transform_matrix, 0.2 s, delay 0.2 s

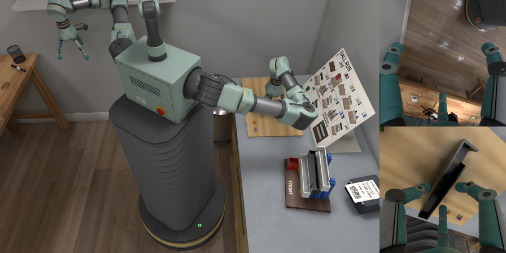R 433 -312 64, -1 0 -100, -83 -56 1, 54, tips 0 -35 147, 30 17 147, -30 18 147. L 49 608 279, 0 0 -100, 0 -100 0, 142, tips 0 82 147, 71 -41 147, -71 -41 147. Base. Camera -608 -653 1170, 49 42 -77, 58 -81 -7
right matrix: 0.558 -0.830 -0.009 0.433 -0.830 -0.558 0.003 -0.312 -0.008 0.005 -1.000 0.064; gripper: 0.054; thumb: 0.000 -0.035 0.147; index: 0.030 0.017 0.147; middle: -0.030 0.018 0.147
left matrix: 1.000 -0.001 -0.003 0.049 -0.001 -1.000 -0.002 0.608 -0.003 0.002 -1.000 0.279; gripper: 0.142; thumb: 0.000 0.082 0.147; index: 0.071 -0.041 0.147; middle: -0.071 -0.041 0.147
base: 0.000 0.000 0.000

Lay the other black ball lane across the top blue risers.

right matrix: 0.558 -0.830 -0.007 0.433 -0.830 -0.558 0.003 -0.313 -0.007 0.005 -1.000 0.054; thumb: 0.000 -0.034 0.147; index: 0.029 0.017 0.147; middle: -0.030 0.017 0.147
left matrix: 1.000 -0.001 -0.002 0.049 -0.001 -1.000 -0.001 0.608 -0.002 0.001 -1.000 0.279
